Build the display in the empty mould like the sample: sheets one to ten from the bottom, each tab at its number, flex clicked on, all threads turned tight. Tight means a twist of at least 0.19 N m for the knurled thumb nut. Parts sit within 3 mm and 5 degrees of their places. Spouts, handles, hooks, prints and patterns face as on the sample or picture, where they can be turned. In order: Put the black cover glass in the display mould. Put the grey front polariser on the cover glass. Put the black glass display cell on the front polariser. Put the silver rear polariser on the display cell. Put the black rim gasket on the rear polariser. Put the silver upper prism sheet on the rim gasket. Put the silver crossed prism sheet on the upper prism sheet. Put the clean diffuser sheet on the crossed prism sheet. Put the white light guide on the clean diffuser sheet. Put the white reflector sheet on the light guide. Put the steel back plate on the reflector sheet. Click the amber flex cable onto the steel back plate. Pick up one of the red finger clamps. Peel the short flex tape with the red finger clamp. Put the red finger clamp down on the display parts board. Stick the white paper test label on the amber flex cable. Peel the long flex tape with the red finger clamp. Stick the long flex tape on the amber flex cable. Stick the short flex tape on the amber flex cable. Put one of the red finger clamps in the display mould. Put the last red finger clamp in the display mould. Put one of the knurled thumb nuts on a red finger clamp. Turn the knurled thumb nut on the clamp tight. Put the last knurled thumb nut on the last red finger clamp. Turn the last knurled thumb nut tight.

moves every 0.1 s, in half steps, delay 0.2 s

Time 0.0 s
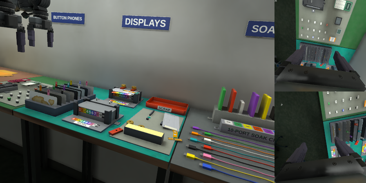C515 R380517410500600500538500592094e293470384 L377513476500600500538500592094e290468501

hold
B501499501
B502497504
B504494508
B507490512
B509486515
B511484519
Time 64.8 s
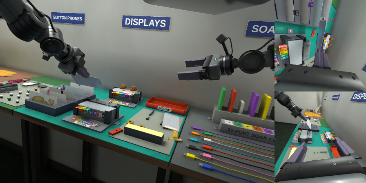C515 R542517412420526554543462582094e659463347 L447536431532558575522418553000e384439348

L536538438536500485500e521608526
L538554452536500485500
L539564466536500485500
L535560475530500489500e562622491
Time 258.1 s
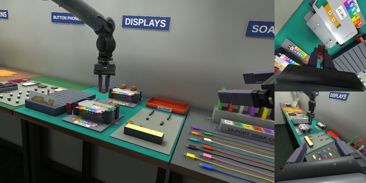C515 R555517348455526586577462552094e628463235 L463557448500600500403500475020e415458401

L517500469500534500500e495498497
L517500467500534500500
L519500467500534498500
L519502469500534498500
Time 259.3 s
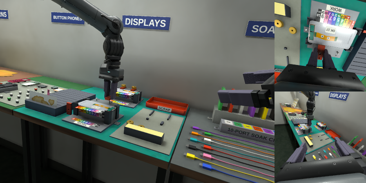C515 R555517348455526586577462552094e628463235 L473558431500600500407500538020e414458400

L500510498
L499520496
L499520496
L500516500
L500516500
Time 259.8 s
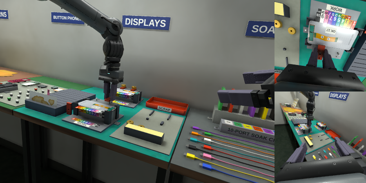C515 R555517348455526586577462552094e628463235 L473561430500600500407500538020e414459400

L500514500
L500508500
hold
hold
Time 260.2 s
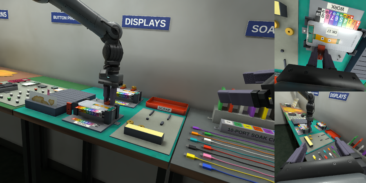C515 R555517348455526586577462552094e628463235 L473564430500600500407500538020e415460400

L500500500500502500511
hold
hold
hold
hold
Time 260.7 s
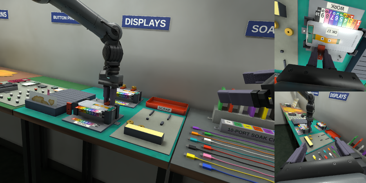C515 R555517348455526586577462552094e628463235 L473564430500600500408500539023e415460400

hold
L496476501500508500496
L492456502500520500500
L486464503501538498500
L482484502501552496500e482476492
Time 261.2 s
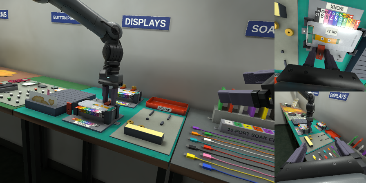C515 R555517348455526586577462552094e628463235 L473564430500600500408500540031e415460400

L480494501501558498500
L480494503501558498500
L478494501501558498500
L478494501501558496500
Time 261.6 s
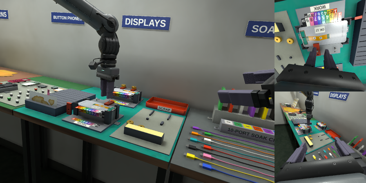C515 R555517348455526586577462552094e628463235 L469557431502600501429501571027e410454398

L480494503501558496500
L480496503503558497500
L478496501503558497500
L478496501501558496500
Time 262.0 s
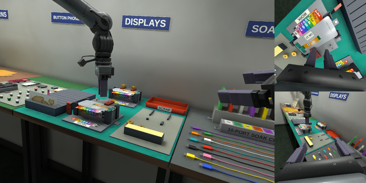C515 R555517348455526586577462552094e628463235 L464556431505600500467502594027e407452395

L476496502496558493500
L477498499489556490500
L477500497487554489500
L476500495487556487500e507492511
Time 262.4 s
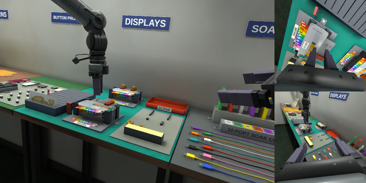C515 R555517348455526586577462552094e628463235 L460555432508600499505501600027e404450393

L474500496487556487500
L472498496487554487500
L472500496485554487500
L472500496485556487500
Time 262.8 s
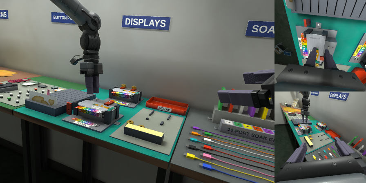C515 R555517348455526586577462552094e628463235 L454555431513598484546508588027e405448395

L472500496487556487500
L472500496487556487500e538496536
L470500497485556487500e547484542
L469500499487556487500e550484544
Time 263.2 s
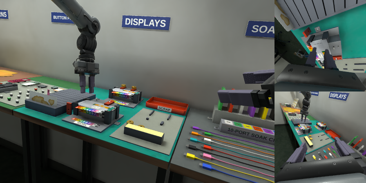C515 R555517348455526586577462552094e628463235 L448555430513593466582509556027e410449400

L468502497487556487500
L468504495485554489500
L469510493480552493500e573512540
L468514493477552497500e593518545
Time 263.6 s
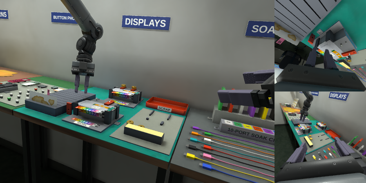C515 R555517348455526586577462552094e628463235 L441555429504588452599504516027e421447408

L470518495476548502500
L475524492479540505500
L486530493486524503500
L493530498494510501500
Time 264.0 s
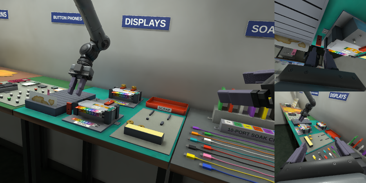C515 R555517348455526586577462552094e628463235 L434558428486578440597500477027e439452417

L496520501498504500500
hold
hold
L500500500
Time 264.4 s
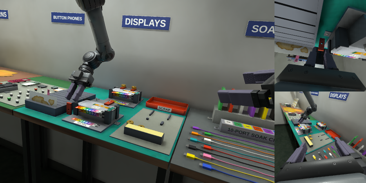C515 R555517348455526586577462552094e628463235 L432563427478574437594500466027e450461417

hold
hold
L501508496
L504518491
L504520491
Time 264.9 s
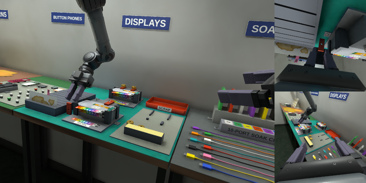C515 R555517348455526586577462552094e628463235 L432564427477574437594499466027e451461417

L501516496
L500514498
L500514498
L500510500
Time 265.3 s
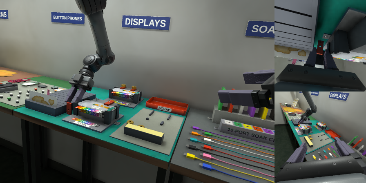C515 R555517348455526586577462552094e628463235 L432567426477574437594500466027e452464416

hold
hold
hold
L500500498500500500472
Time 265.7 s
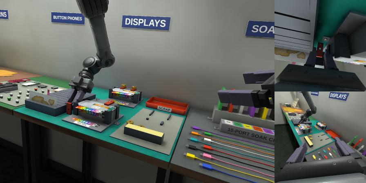C515 R555517348455526586577462552094e628463235 L432569426477574437594499466027e453466416

hold
hold
hold
hold
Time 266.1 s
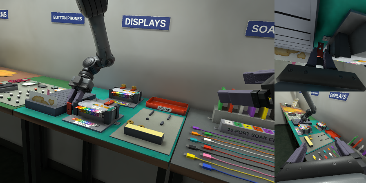C515 R555517348455526586577462552094e628463235 L432569426477574437594499466021e453466416

hold
L498486500502500500500
L496474501504500499500
L497472505515500494500
L501480506524500490500
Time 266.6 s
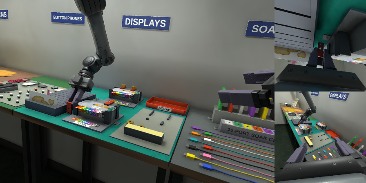C515 R556517348455526586577462552094e628463235 L432568426477575438594500466020e451464416

L502482510532500488500
L504486509534500486500
L506486509534500486500
L506486507534500486500
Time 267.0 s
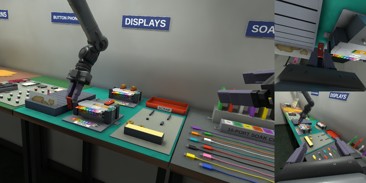C515 R555517348455526586577462552094e628463235 L432563427483587454594500465020e430450413

L506486509534502486500e417482436
L507486511534502486500
L504486509534500486500
L507486511534500486500
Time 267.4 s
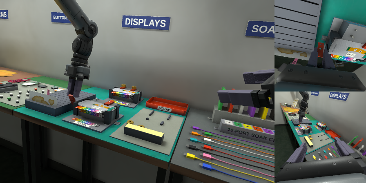C515 R555517348455526586577462552094e628463235 L433560430492597478593499464020e410443401

L509488510534500488500
L511488510534500488500
L511488510534502486500
L513488511534502486500
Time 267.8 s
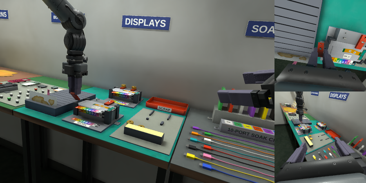C515 R555517348455526586577462552094e628463235 L435557432502600504593500464020e397440387

L517490510536502485500
L522492507536502485500
L530496503534500486500
L540498503534500488500
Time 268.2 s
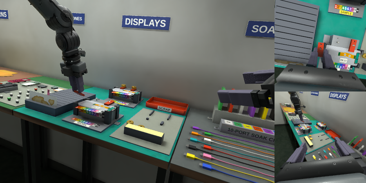C515 R555517348455526586577462552094e628463235 L438554434513594530593499463020e390439374

L548500503534502488500
L549502500534502486500
L549502498534502486500
L547504499532502488500e517536527
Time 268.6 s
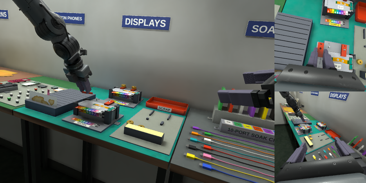C515 R555517348455526586577462552094e628463235 L447554435522582553593500462020e388439370

L533514498522500490500e518542524
L518522498513500495500
L508514500
L502506501502500500500
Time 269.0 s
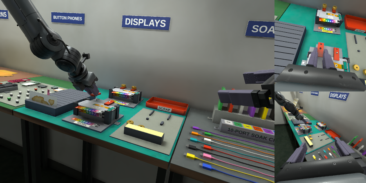C515 R555517348455526586577462552094e628463235 L455556434528568567592500462020e391446375

hold
hold
hold
L500504500
L500510500
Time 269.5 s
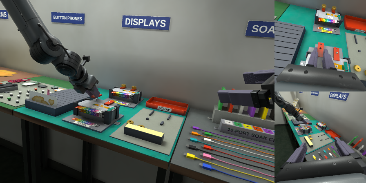C515 R555517348455526586577462552094e628463235 L456557435528567569592500462020e392449376

L500516500
L500516500
L500516500
L500514500
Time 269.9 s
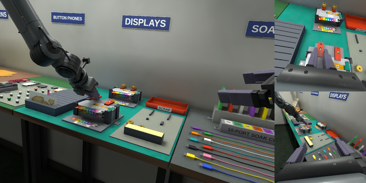C515 R555517348455526586577462552094e628463235 L456560435528567569592500462020e393450377

L500508500
hold
hold
L500502500500500500510
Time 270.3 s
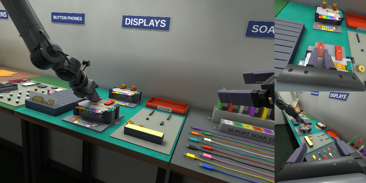C515 R555517348455526586577462552094e628463235 L456562435528567569592500462020e394452379

L500502500500500500507
hold
hold
hold
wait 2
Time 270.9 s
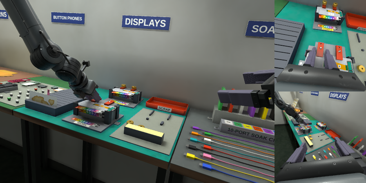C515 R555517348455526586577462552094e628463235 L456562435528567569592500462029e395452379

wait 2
L501476498498494499500
L503454497495488497514
L509464496493478498500
L513486495491468498500
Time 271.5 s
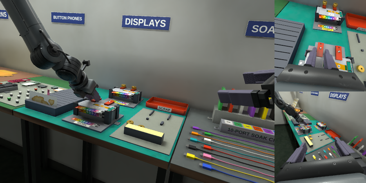C515 R555517348455526586577462552094e628463235 L456560435527567569593500463027e394451378

L516498490489464497500
L514502490489464497500
L512502491491464496500
L514502490491464496500
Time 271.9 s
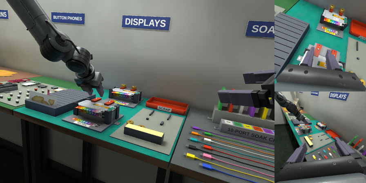C515 R555517348455526586577462552094e628463235 L459555433514572568599496484041e394450378

L514504488489464497500
L516502490489466497500
L514502490489468497500
L512502491491470496500
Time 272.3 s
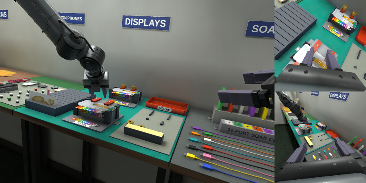C515 R555517348455526586577462552094e628463235 L461556431498577564599493512041e397453382

L510502489491472498500
L510502489491474498500
L508502490491474498500
L508504490491474498500
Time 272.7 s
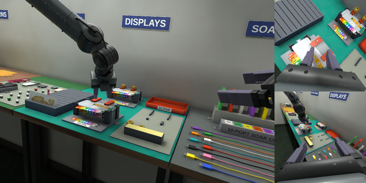C515 R555517348455526586577462552094e628463235 L464556429486581557593492535041e401459386

L506504490491476498500e550554521
L510504489491476498500e556526546
L512504491491478498500e564484571
L509502494492480500500e563450583
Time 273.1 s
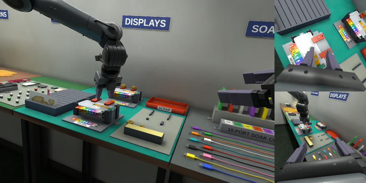C515 R555517348455526586577462552094e628463235 L467556427478584549585492552041e410470389

L501502496494480499500e556446571
L501502494494480499500e547460550
L506502490492478500500e547468542
L514502488489472498500e553468541
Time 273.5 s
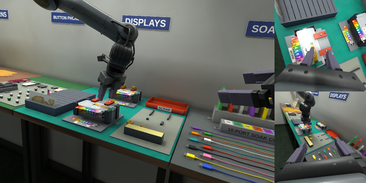C515 R555517348455526586577462552094e628463235 L469556425473587541576493565041e423463405

L516500488489466497500e552472535
L517500486489464497500e546472530
L517502484491464496500e543474525
L520502487494464493500e531474519
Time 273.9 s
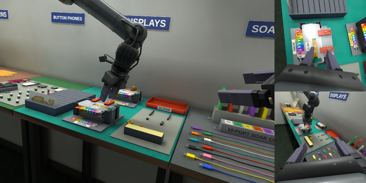C515 R555517348455526586577462552094e628463235 L471557423468589531563497577041e433456413

L521504487498464490500e522474515
L520504487499464488500e524470513
L520504489499464488500e514476509
L520502489500464490500e500494502
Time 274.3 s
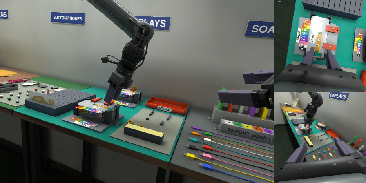C515 R555517348455526586577462552094e628463235 L475557420465592516540499592041e441451417

L521504487500464490500e496502499
L521504487499466488500e491504496
L522502490499466488500
L520504491500464490500
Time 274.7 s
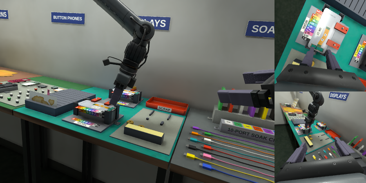C515 R555517348455526586577462552094e628463235 L479558418470595507512496599041e443448419

L520504491500464490500
L520504489500464490500
L522506490502464489500
L522508490501466487500
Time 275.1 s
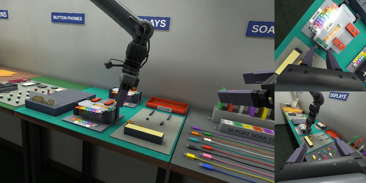C515 R555517348455526586577462552094e628463235 L484559415477597500485497599041e440450417

L522508489500466490500
L520508491502464489500
L523510492506464490500
L521512493506464492500
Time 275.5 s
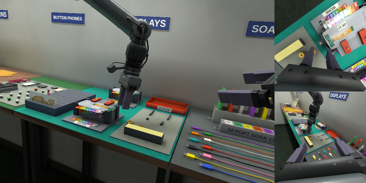C515 R555517348455526586577462552094e628463235 L489560413487599494455499589041e437452416

L521514493506466492500
L521516493506466492500
L519516491506468492500
L517512494506474492500
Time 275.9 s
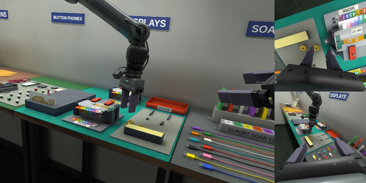C515 R555517348455526586577462552094e628463235 L494563411495600496432499574041e435456414

L510508498503482495500
hold
L500500500500498500500
hold
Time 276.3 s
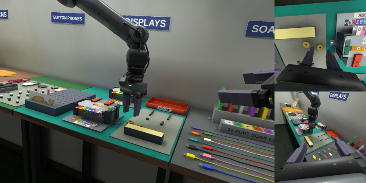C515 R555517348455526586577462552094e628463235 L498566410500600499419500559041e434459412

hold
hold
L500528500
L500554500502500500500
L500554498
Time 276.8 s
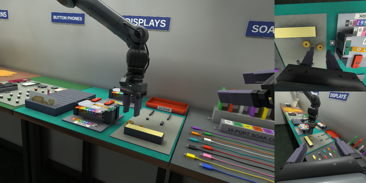C515 R555517348455526586577462552094e628463235 L498566410500600499418500558041e434459412

L500540498
L498522500
hold
hold
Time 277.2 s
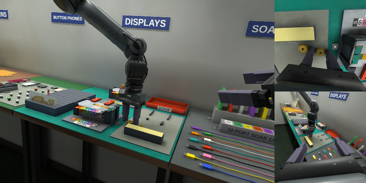C515 R555517348455526586577462552094e628463235 L498575410500600500418500558041e436465411

L500498500500500500460
L502500500500500500460
L502500501500500500460
L500500500500500500464
hold
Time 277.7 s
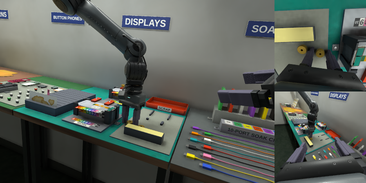C515 R555517348455526586577462552094e628463235 L497577410500600500418500558041e436465411

hold
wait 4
L497464503
L492428508500496500500e477458508
L473416525500484500500e464446503
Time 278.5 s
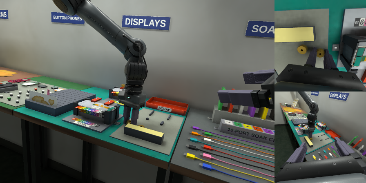C515 R555517348455526586577462552094e628463235 L498577410500600500418500558026e436465411

L458422539498474500500
L446448548498466500500
L440474551500464500500
L439488554500462500500
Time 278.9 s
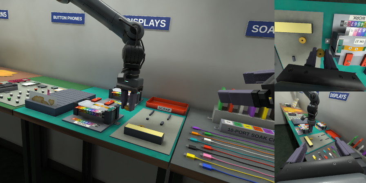C515 R555517348455526586577462552094e628463235 L492560415500600500413500548026e428455410

L441494553500462500500
L448500548500468502500
L457506537500476502500
L476504520502486500500
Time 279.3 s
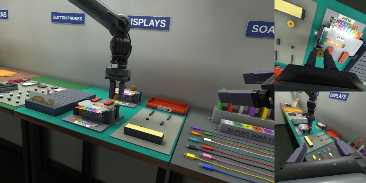C515 R555517348455526586577462552094e628463235 L479557426500600500402500521026e418451406

hold
L500500500
hold
L500500500
